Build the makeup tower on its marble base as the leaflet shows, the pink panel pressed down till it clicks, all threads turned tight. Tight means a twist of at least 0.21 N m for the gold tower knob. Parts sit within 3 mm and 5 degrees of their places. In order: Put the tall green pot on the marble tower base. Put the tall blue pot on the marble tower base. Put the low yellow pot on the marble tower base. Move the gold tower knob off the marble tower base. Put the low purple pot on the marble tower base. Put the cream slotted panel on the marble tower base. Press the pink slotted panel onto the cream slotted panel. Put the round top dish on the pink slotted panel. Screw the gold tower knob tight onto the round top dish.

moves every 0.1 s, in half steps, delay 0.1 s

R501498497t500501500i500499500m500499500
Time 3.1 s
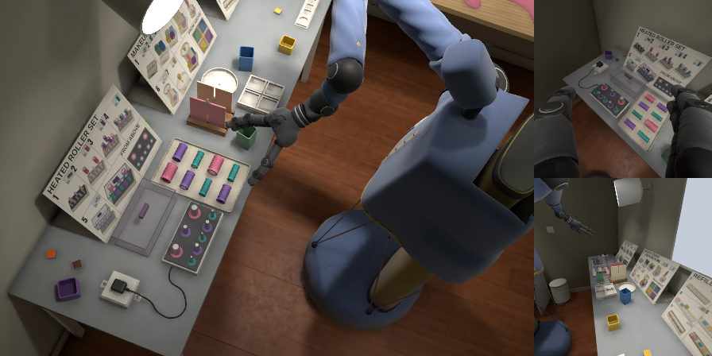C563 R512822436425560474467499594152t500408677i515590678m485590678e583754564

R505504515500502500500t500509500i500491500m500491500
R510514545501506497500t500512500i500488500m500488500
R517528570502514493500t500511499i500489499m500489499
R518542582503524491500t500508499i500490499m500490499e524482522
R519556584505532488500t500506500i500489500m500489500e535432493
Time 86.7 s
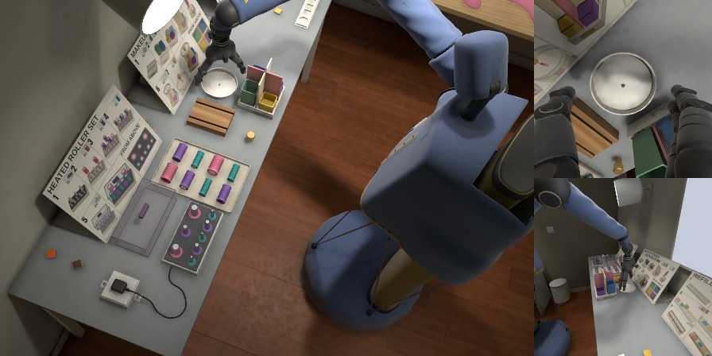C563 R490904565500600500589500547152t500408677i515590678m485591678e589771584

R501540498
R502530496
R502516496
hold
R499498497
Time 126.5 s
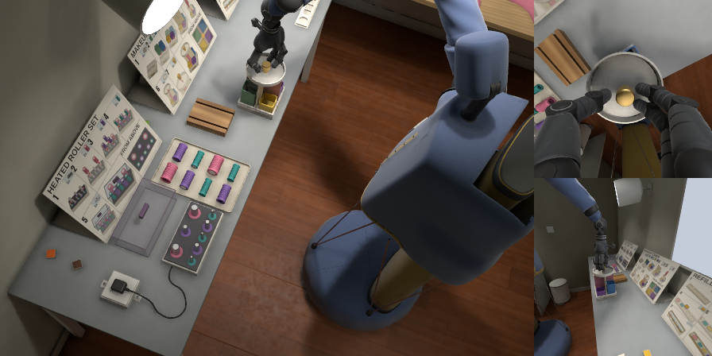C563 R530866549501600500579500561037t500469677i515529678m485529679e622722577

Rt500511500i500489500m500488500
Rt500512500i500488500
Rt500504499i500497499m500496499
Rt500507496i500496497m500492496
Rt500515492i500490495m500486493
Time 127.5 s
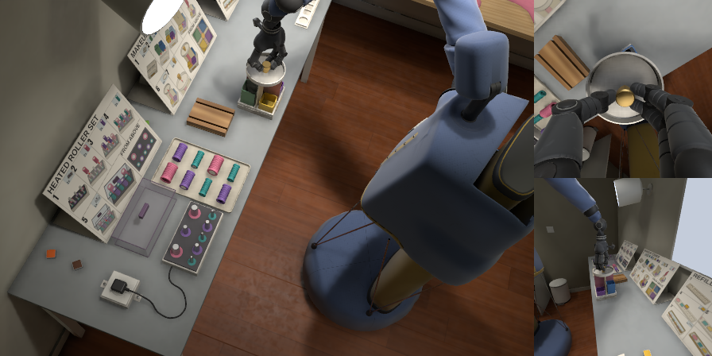C563 R530866549500600500585500552020t500479675i515521677m485522678e622725581

R501504498500596500500
R503504499500600500500
R503504497500600500500e498534528
R503504497502600501500
R504504495501600498500
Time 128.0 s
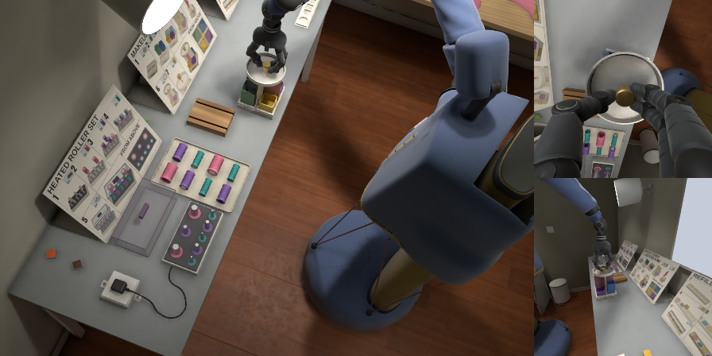C563 R530866550500600500596500471020t500479675i515521677m485522678e623734590

R504504495501600498500e496536524
R502504495500600500500
R503504493500600500500e496532523
R503504493500600500500e495530520
R503504493501596498500e494532519
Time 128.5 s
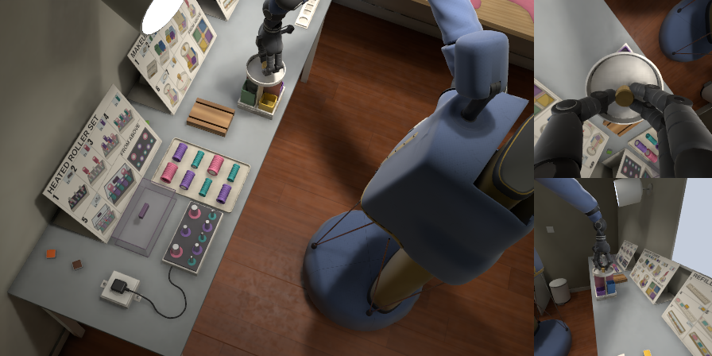C563 R531866550500600500535500406020t500478676i515520677m485521677e623741596

R501504492500590500500e496518509
R501504492500590500500m500485495e495514506
R502504490500594500500e494524513
R500504491500598500500e494532517
R500504491500600500500e494534517
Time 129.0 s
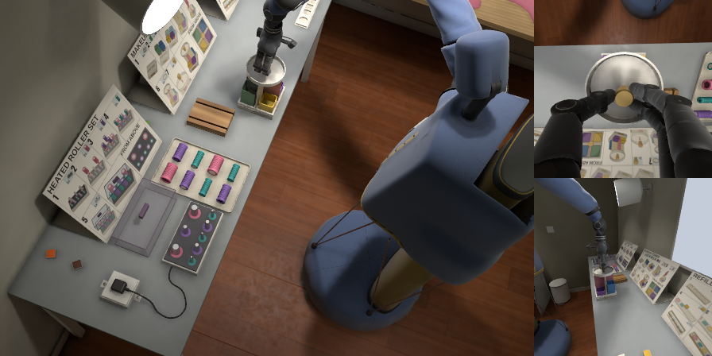C563 R531866550500600501452500413020t500477676i515519677m485520677e622745598

R500502489498596499500e494534517
R499502493500564500500t500521492i500493498e495524511
R497502497500528500500
Rt500520492i500497499m500484495
hold
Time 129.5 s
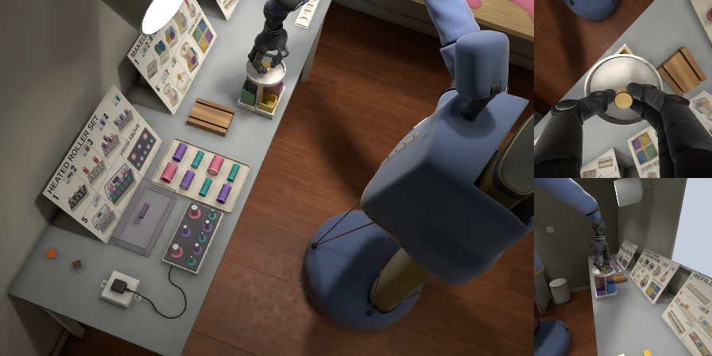C563 R532867549500600500409500459018t500477676i515515676m485521678e622750601

Rt500516494m500487496
R497500497t500506498i500499500m500495499
Rt500499500i500501500m500501500
R499498497t500498500i500502500m500502500
R499496497t500498500i500504500m500504500
Rt500498500i500505500m500505500
R501494498t500490500i500517501m500511500
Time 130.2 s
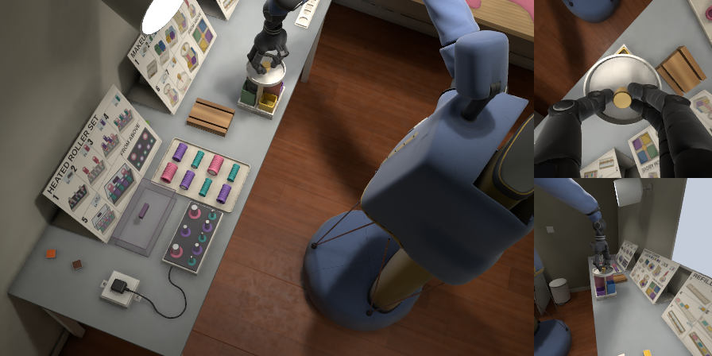C563 R531867549500600500409500460025t500473677i515517676m485523678e622750601

Rt500488500i500516502m500510500
R502492496t500492500
R502484496t500498500i500506501m500504500e502486495
R502472496t500501500e507468485
R506454496e517448477
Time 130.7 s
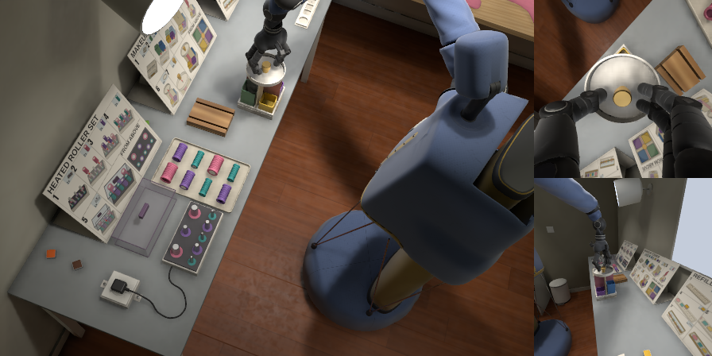C563 R531865549500600500408500460050t500462677i515534678m485535678e622749601

R512436492e525448478
R522430490e531458490
R529434489e532470497
R526446490e528476497
R520462489
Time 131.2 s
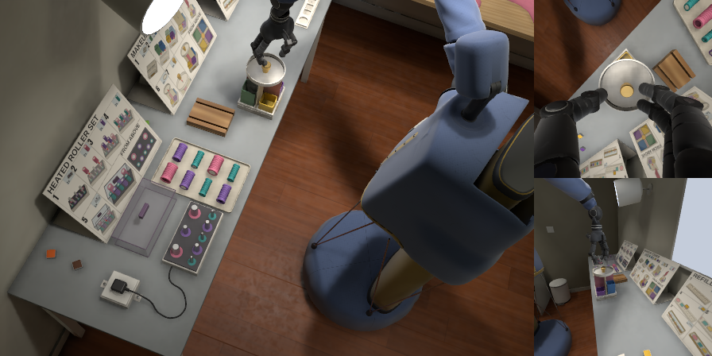C563 R536850548499600500408500460050t500463677i515535678m485536678e630736596

R510478492
hold
hold
hold
hold
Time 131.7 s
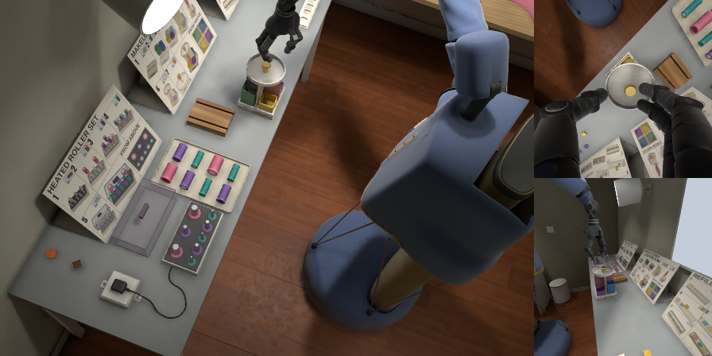C563 R538845547500600500408500460050t500463677i515535678m485536678e633733596

hold
hold
hold
hold
hold
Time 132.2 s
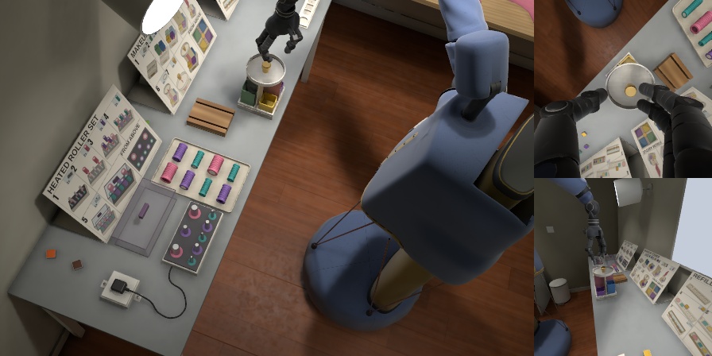C563 R538845547500600500408500460050t500463677i515535678m485536678e633733596

hold
hold
hold
hold
hold
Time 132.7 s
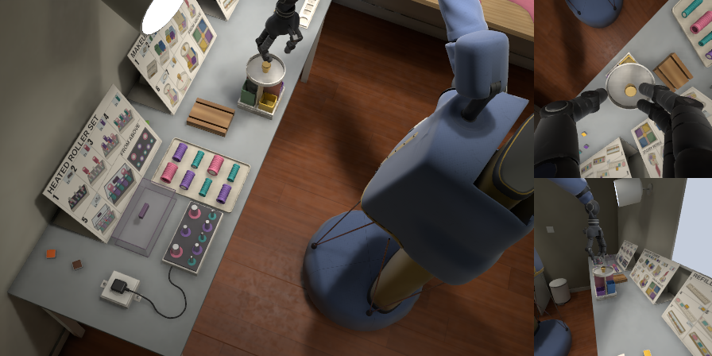C563 R538845547500600500408500460050t500463677i515535678m485536678e633733596

done
